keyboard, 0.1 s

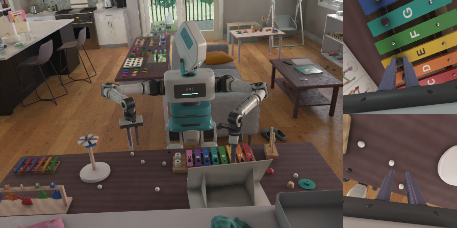R -285 941 1526, 0 100 -1, -98 0 -18, 29. L 281 1019 1422, 0 100 -1, 26 1 96, 17. Base. Camera 1830, -3 45 89, 100 7 0

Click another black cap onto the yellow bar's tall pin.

L> f3 x17
